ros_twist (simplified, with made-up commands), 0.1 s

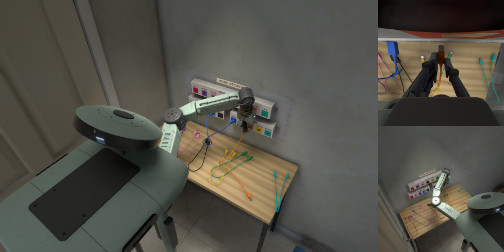R 821 -103 203, 20 0 -98, 0 -100 0, 15. Base. Camera -167 -499 1123, 59 48 -65, 59 -81 -6

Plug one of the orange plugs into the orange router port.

twist: {linear: {x: 0.036, y: 0.000, z: 0.001}, angular: {x: 0.00, y: 0.00, z: -0.04}}
gripper: {position: 0.000}
cmd_vel: {linear: {x: 0.000, y: 0.000}, angular: {z: 0.00}}
